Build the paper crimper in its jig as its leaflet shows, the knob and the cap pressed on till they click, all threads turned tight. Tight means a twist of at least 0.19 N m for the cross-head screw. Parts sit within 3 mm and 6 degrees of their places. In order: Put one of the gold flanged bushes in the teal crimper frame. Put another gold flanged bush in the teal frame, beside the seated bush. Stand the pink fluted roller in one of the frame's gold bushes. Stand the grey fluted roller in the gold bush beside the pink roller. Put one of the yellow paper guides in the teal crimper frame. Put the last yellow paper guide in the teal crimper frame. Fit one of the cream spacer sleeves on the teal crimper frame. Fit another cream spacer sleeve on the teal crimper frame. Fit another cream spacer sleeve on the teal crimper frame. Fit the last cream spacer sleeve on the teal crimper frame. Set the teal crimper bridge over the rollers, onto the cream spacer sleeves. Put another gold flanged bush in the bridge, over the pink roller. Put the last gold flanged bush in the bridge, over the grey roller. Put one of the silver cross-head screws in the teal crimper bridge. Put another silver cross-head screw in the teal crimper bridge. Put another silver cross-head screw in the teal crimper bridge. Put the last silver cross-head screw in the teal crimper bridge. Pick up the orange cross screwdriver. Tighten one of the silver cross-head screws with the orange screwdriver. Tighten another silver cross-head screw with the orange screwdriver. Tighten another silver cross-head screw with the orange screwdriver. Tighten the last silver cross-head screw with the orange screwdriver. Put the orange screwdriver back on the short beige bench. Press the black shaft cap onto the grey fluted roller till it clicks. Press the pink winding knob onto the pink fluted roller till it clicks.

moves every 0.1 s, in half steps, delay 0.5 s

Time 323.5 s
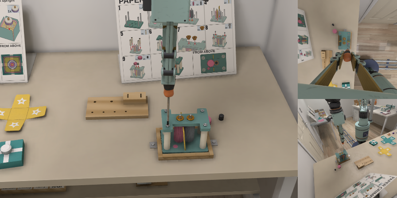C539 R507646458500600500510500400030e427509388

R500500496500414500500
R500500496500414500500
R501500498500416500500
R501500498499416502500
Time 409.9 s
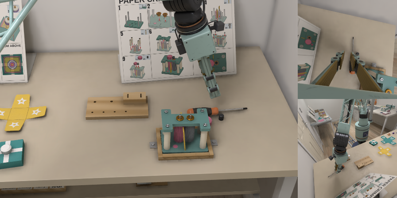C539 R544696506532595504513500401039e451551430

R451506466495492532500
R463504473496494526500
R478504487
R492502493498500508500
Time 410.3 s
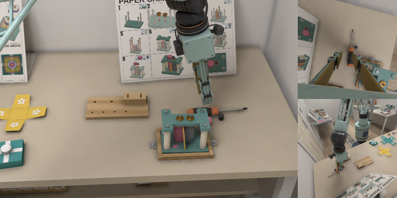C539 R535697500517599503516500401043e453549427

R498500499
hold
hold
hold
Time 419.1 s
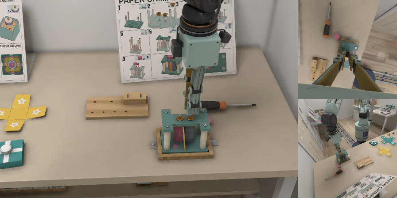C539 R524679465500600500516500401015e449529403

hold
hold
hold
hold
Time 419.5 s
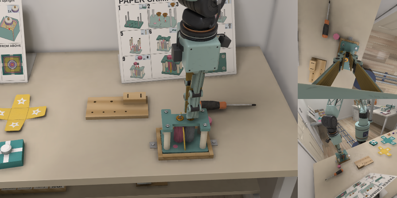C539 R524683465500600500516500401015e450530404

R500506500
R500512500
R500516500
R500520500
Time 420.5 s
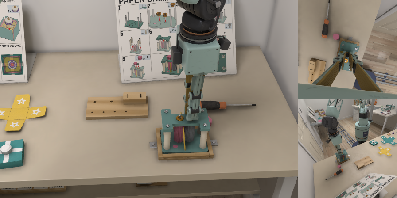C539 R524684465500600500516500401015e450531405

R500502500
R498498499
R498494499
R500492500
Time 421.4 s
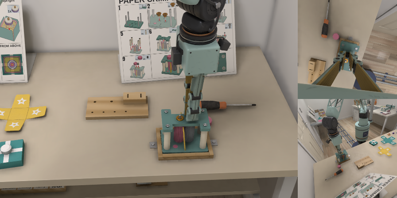C539 R524684465500600500516500401014e450530404

hold
hold
hold
hold
hold
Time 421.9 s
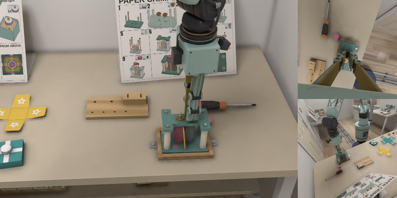C539 R524684465500600500516500401014e450530405

R500484500
R502464501500496500527
R509444512500484500500
R519444527500468500500
R527466544500450500500
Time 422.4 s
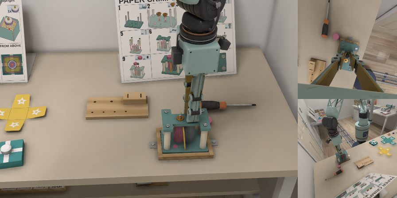C539 R524684465500600500516500401025e450530405

R532492552500440500500
R536510557499434502500
R538512558500434500500
R538516558501434498500
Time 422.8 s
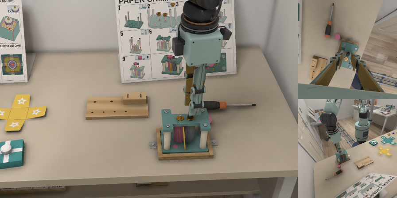C539 R526675468500600500527500404046e448528403

R534528556501438498500
R525554543501450498500
R517580526503468499500
R509594512504486498500
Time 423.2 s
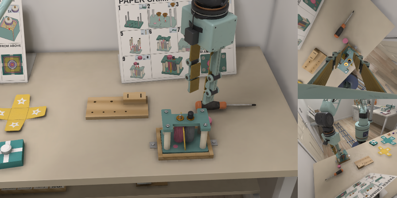C539 R533674479499600499566500425052e453537410

R505592503504496498500
R500576500
R499556497
R498530499
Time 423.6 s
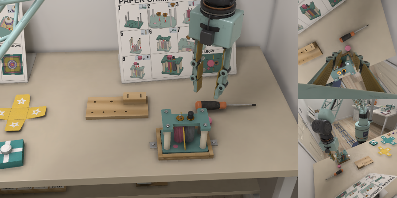C539 R538684487499600498588500453052e460548418

hold
hold
hold
R502522501
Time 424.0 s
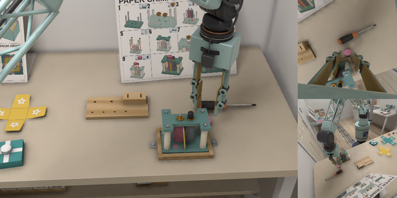C539 R539700488499600499589500454052e464554421

R503544499
R503552499
R501540498
R500520500
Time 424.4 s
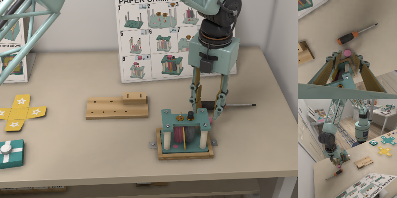C539 R539701488500600500589500454052e463554421

hold
hold
R500500500500500500478
hold
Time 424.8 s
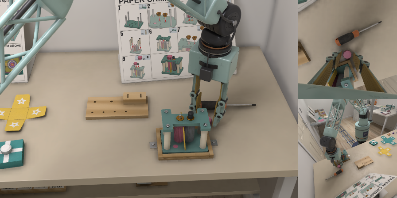C539 R539709488499600500589500454052e466559423

R500500500
hold
hold
hold
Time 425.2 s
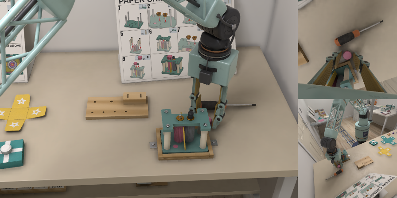C539 R539710488500600500589500454052e466559423

hold
R500500500500500500490
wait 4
R500480500
R500458500
R500428500
R500414500
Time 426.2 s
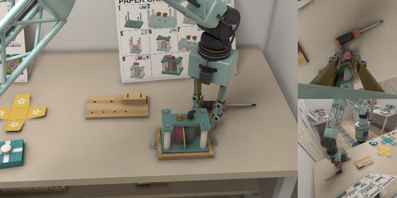C539 R539710488500600500589500454037e466559423

R500404500
R498402499
R492406493497508501500
R481412482499520502500
R462436463499540502500
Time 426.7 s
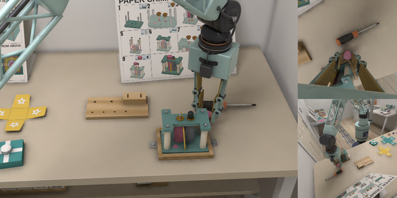C539 R539700488500600500589500454037e463553420

R445464444499556502500
R435482433499566502500
R433486429499568502500
R433498432498566503500
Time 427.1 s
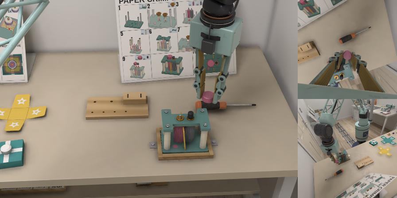C539 R538681487501600500587500451037e457543415

R438512440495560504500
R461528460495540504500
R484536484
R498530499
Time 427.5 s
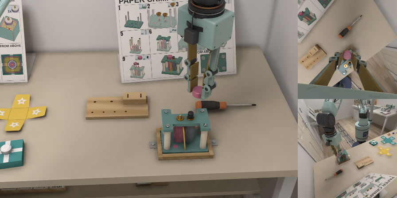C539 R527673475501600501561500421037e447529406

R501514503499500502500
hold
hold
hold
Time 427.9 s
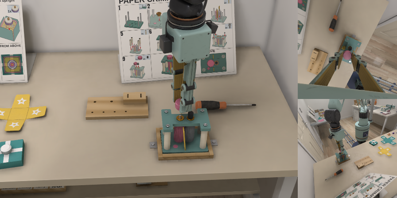C539 R517676465501600501529500404037e443524402

hold
R501508498
R501516498
R500520500
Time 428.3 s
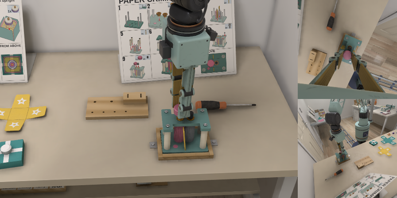C539 R517679465500600500529500404037e444525403

R500518500
hold
R500504500
hold
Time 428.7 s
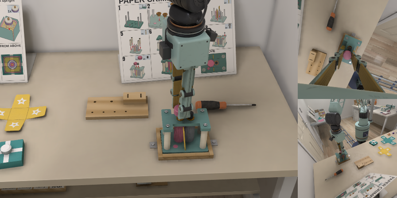C539 R517680465500600500529500404037e445526403

hold
R500504500
R500510500
R500512500
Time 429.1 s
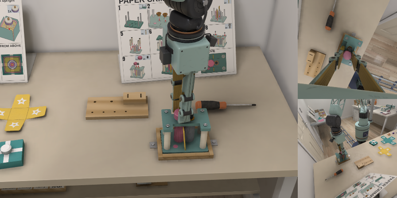C539 R517683465500600500529500404037e446527404

R500516500
R500522500
R500524500
R498522499
hold
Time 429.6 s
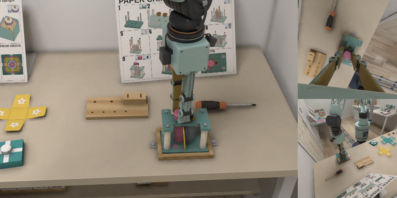C539 R517683465500600500529500404037e446527404

hold
hold
R500510500
R500504500
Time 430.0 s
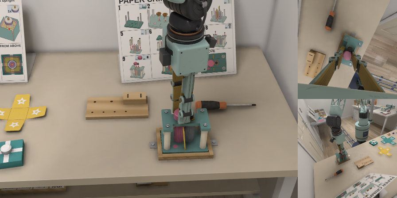C539 R517684465500600500529500404037e446527404

R500498500
R500492500
hold
hold
R501494498
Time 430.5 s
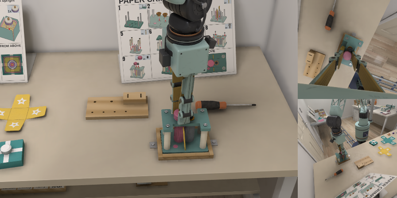C539 R517685465500600500529500404036e446527404

hold
hold
R500498500
R500500500500500500511
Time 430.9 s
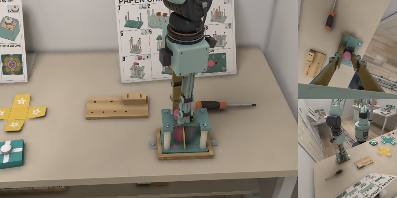C539 R517684465500600500529500404036e446527404

hold
R500500500
hold
hold
hold
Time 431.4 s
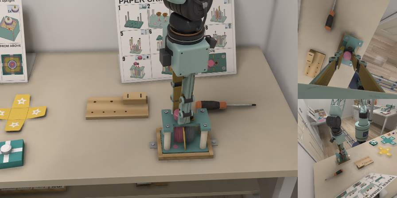C539 R517684465500600500529500404036e446527404

hold
hold
R500488500
R500474500500500500512
R503454502
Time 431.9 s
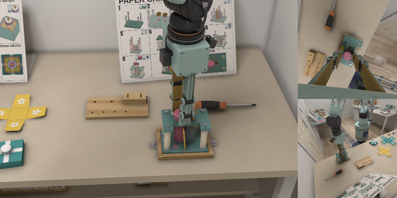C539 R517684465500600500529500404048e446527404

R510442506
R528434512
R545430518
R558432523
R562432525
R555444521
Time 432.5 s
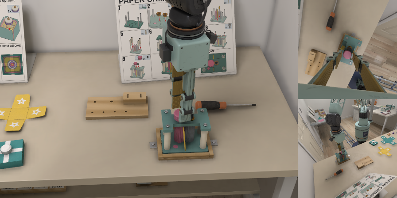C539 R517678465500600500529500404059e444524402

R542460516
R524482507
R510494503
hold
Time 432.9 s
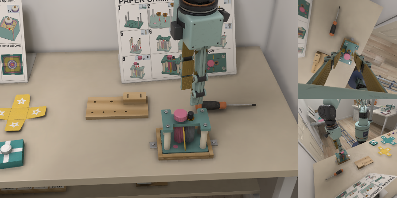C539 R526663469500600500529500404060e446526402

hold
hold
hold
R495506501500486500460
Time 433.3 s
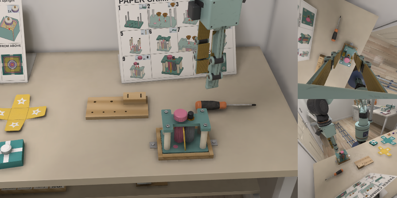C539 R534656472500600500529500404060e449528402

R487512502500470500460
R479520504500452500460
R475524506500438500460
R473528507500432500472
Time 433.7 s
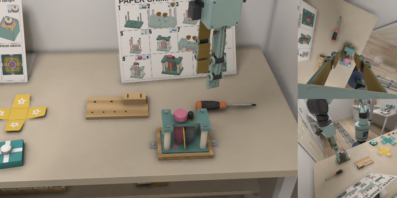C539 R534656472500600500529500404060e448528402

R471530506500432500500
R473528507500432500500
R473528507500432500500
R473532507500432500500
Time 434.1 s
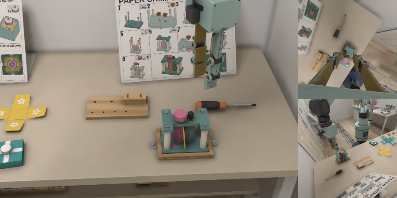C539 R531659472500600500552500414034e447527403

R471536506500434500500
R474552505500438500500
R476568504499444502500
R485582502499464502500
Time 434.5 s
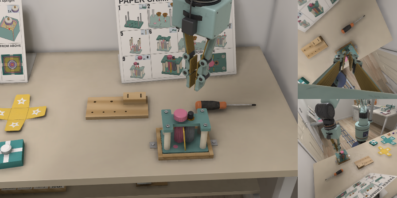C539 R525665474500600500586500450013e445527405

R495582501502486501500
R500564500
R504540500
R506516501
